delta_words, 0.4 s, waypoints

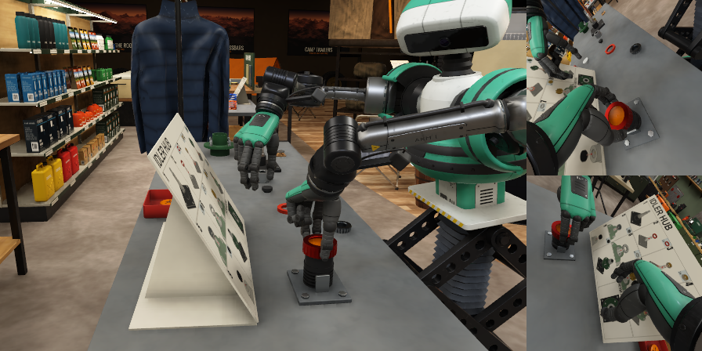R 1 254 873, 1 100 0, -49 0 -87, 62, tips 15 8 125, 23 86 126, 6 85 125, -10 40 66, -21 39 60. L 100 314 686, -1 100 0, 21 0 -98, 50, tips 15 -13 125, 25 -80 125, 6 -78 125, -10 -42 56, -22 -42 51. Base. Camera 1249, 1 27 96, 100 -2 0

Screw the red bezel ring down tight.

R away 1t500500500i500501500m500500500r500500500l500500500 L right 1 near 1 ccw 17 open 5t500503500i500496500m500497500r500500500l501501501 B500500500
